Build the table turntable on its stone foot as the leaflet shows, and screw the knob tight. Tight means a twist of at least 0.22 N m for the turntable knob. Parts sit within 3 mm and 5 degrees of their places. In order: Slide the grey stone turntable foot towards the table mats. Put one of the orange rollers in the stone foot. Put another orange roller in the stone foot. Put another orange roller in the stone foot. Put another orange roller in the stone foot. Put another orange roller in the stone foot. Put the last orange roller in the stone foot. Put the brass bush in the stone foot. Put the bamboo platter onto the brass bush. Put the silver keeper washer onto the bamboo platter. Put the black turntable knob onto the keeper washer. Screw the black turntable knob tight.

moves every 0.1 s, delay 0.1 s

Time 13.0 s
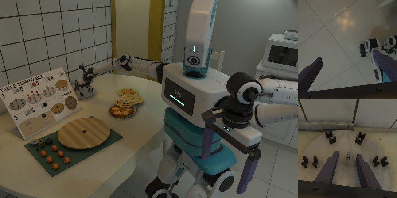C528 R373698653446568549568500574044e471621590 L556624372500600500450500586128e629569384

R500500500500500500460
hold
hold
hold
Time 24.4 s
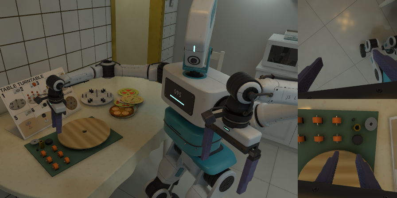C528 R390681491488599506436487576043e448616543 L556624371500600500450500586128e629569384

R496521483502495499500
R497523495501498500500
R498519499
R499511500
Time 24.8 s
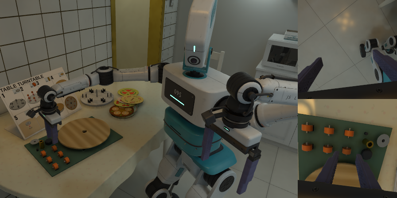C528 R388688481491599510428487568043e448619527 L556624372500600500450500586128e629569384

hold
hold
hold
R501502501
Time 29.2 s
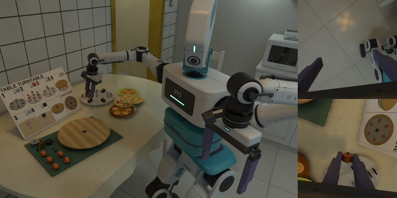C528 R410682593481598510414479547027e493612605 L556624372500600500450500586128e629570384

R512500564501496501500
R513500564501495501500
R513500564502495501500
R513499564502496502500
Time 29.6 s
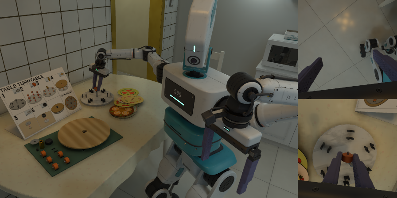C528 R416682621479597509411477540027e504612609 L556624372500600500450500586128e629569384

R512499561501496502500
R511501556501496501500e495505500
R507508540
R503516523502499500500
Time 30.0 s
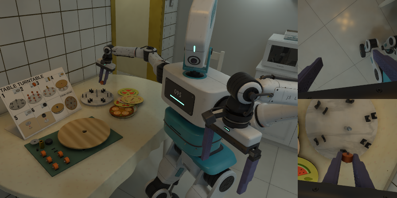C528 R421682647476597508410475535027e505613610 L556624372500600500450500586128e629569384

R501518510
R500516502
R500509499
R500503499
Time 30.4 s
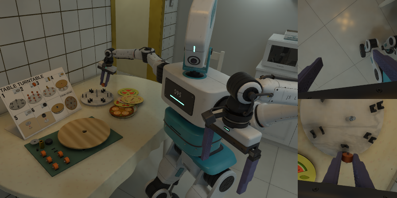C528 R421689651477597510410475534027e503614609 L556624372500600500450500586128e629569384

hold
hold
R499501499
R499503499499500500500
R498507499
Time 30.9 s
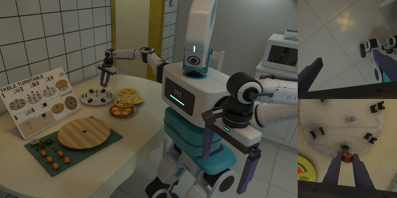C528 R421690650476597510410475534027e503614609 L556624372500600500450500586128e629569384

R498511499
R499513499
R500514499
R500514500
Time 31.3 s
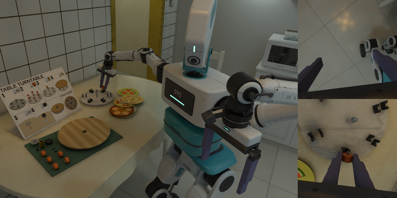C528 R421695650477597509410475535027e501615608 L556624372500600500450500586128e629569384

R500512500
R500508500
R500504500500500500512
R500502500
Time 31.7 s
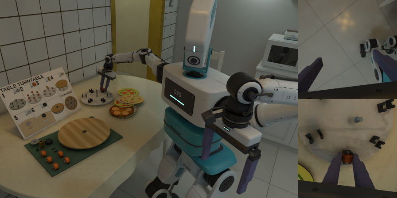C528 R421699650476597509410475535027e500615608 L556624372500600500450500586128e629569384

hold
hold
hold
R500499500
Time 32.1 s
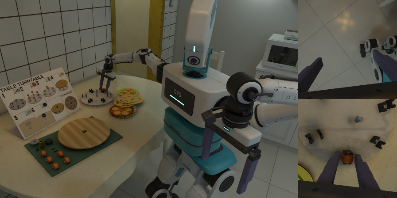C528 R421700650476597509410475535039e500615608 L556624372500600500450500586128e629569384

hold
hold
hold
R500496500
R500489500
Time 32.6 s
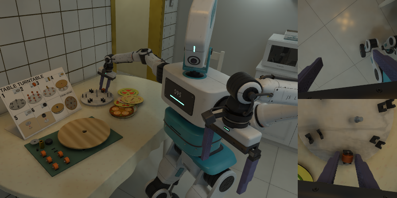C528 R421699650476597509410475535039e500615608 L556624372500600500450500586128e629569384

R500478498
R500469494500500500504e511498503
R499471479498501500500
R496478463496502500500
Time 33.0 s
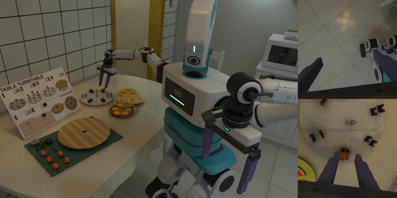C528 R420689648476597509410475535039e503614609 L556624372500600500450500586128e629569384

R494489447495503499500
R494497438494503499500
R493500433494503500500e503502502
R494500433493504500500
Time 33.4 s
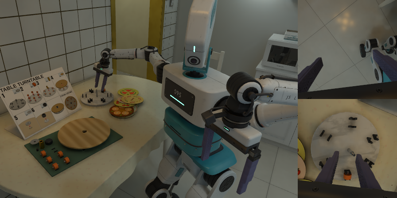C528 R418685624477597503411478540043e507612610 L556624372500600500450500586128e629569384

R493500432493504499500
R493501432493503499500
R493501432493503500500
R494500433493503500500
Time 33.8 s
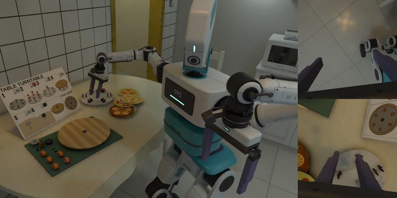C528 R415685594477597495414482547043e505613610 L556624372500600500450500586128e629569384

R493499433493503500500e481503495
R493500433493504500500e478504492
R493500433493504500500e476503490
R493500434493503501500
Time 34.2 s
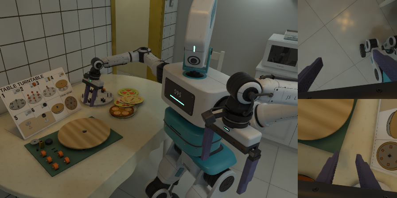C528 R412685564476596487417487554043e496613607 L556624372500600500450500586128e629569384

R492499434493503501500
R493499433493503501500
R493500433493503501500
R493500433493504501500
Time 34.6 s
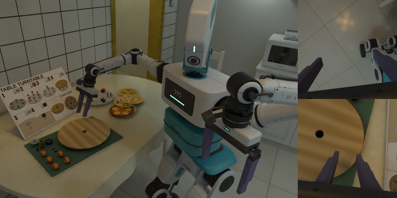C528 R409684535474594479420491559043e484614600 L556624372500600500450500586128e629569384

R492499433493504501500e466502473
R492499434494503501500e466500469
R492499434494503502500
R493499434494504502500
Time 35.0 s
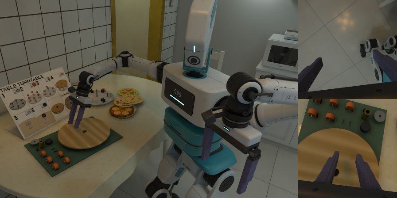C528 R405684506472592472423496564043e468615588 L556624372500600500450500586128e629569384

R493499437494504502500
R494501444494503502500
R496508461
R497514478497501501500
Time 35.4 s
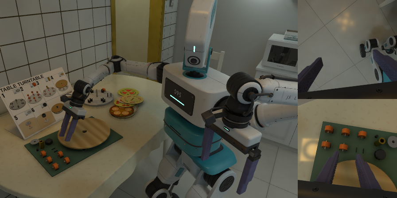C528 R402685479468589466426499568043e457617571 L556624371500600500450500586128e629569384

R499515491
R500511498
R500506501
hold
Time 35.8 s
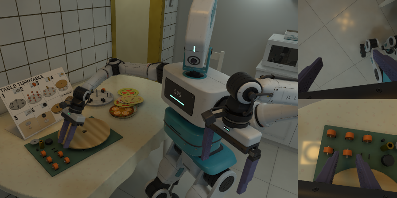C528 R402690476468588465427500568043e455620567 L556624372500600500450500586128e629569384

hold
hold
R499501499
R497504498
R495512495
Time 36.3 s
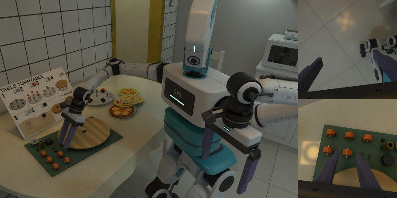C528 R402691476467588465427500568043e455620567 L556624372500600500450500586128e629569384

R493518493e496503490
R493520492
R492518492
R495514495
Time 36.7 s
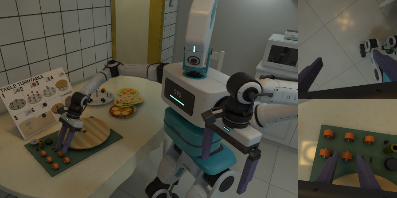C528 R399697473468588465427500568043e453622563 L556624372500600500450500586128e629569384

R497507497
hold
R500501500
R500500500500500500475
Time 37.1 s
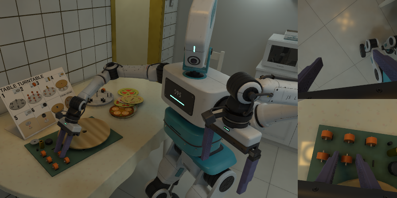C528 R397701471468588465427500568043e452624560 L556624372500600500450500586128e629569384

R500500500
hold
hold
hold
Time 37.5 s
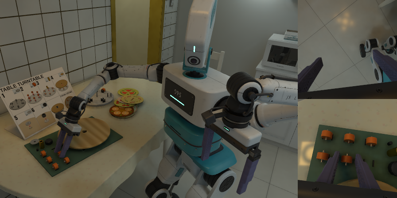C528 R397701471468588465427500568029e452624560 L556624372500600500450500586128e629569384

hold
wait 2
R500496500
R500490501
R500477504500501500500
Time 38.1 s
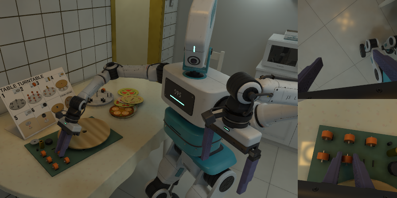C528 R398700471468588465427500568027e452623560 L556624372500600500450500586128e629569384

R500466511500503500500
R499464528500508500500
R498470546500513500500
R499482558500516500500
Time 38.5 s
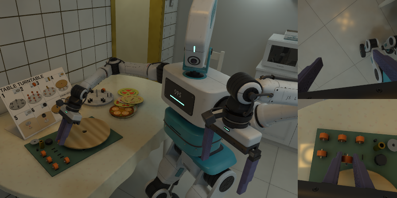C528 R397686480464588468433500574027e454619567 L556624371500600500450500586128e629569384

R499493565501518499500
R498498568501519499500
R499500568500519500500
R499501568500519500500
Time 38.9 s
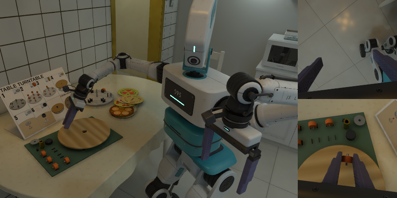C528 R397683509457588479456500590027e465616584 L556624372500600500450500586128e629569384

R499501568500519500500
R499501569501519499500
R499500568501519499500
R499500568500519500500
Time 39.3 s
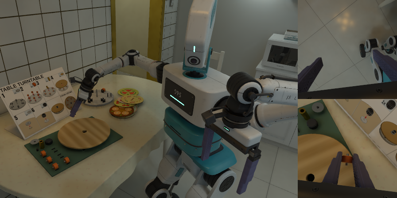C528 R396683539453588492483500599027e479615597 L556624372500600500450500586128e629570384

R500500568500519500500
R500500568501519500500e524499513 Le501500500
R500500568501519500500
R500500568500519500500
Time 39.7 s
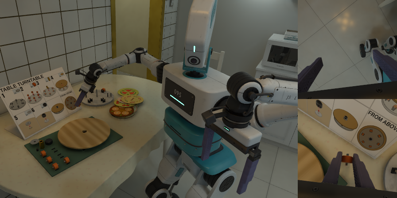C528 R396683569453588506512500599027e490613604 L556624372500600500450500586128e629569384

R501500569501519500500
R501500568501519500500
R501500568501519500500
R501500568500519500500e504501502
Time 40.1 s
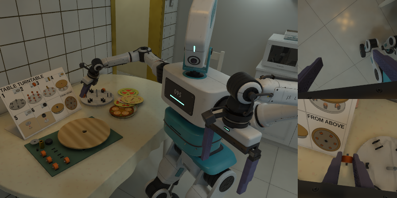C528 R397683599456588519540500592027e497613607 L556624372500600500450500586128e629569384

R502500568500519500500e500503501
R502500568501519500500e495503498
R501500566502519500500
R501501558501517501500
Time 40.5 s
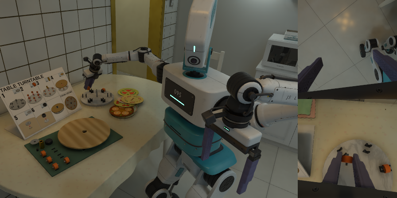C528 R398683630464588530565500576027e497613607 L556624372500600500450500586128e629569384

R501503548501514501500
R500509530501508500500
R499514513501504500500
R499510503
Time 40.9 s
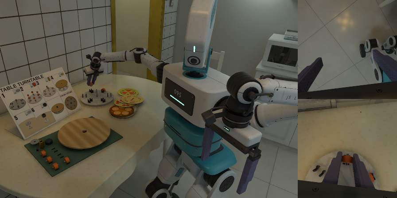C528 R398686647470588536577500564027e491614604 L556624372500600500450500586128e629570384

R500504500
hold
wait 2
R499501499
R499503499
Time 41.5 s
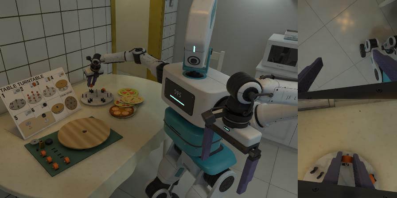C528 R398688648470588537578500563027e490614604 L556624372500600500450500586128e629570384

R500508500
R500511500
R499513500
R500515500
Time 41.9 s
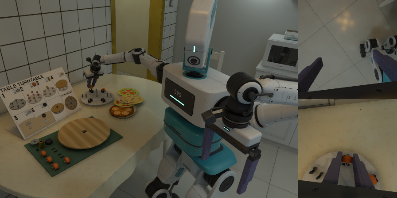C528 R398691647470588537578500563027e489614603 L556624372500600500450500586128e629570384

R500514500
R500512500
R500508500
R500504499500500500517
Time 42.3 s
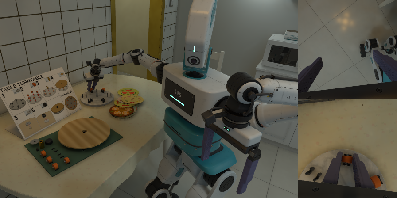C528 R398697647470588537578500563027e487615602 L556624372500600500450500586128e629570384

hold
hold
hold
R500501500
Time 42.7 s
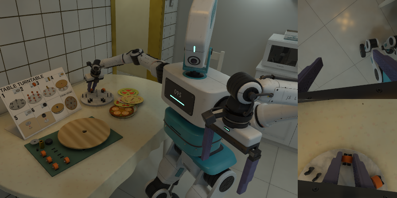C528 R398698647470588537578500563028e487615602 L556624372500600500450500586128e629570384

hold
hold
hold
R500496500
R500489499
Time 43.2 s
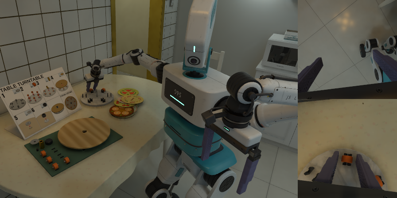C528 R398698647470588537578500563044e487615602 L556624372500600500450500586128e629570384

R501478497500499500500
R501471491500497500500
R502475474500493500500
R503483456499488499500e520499510
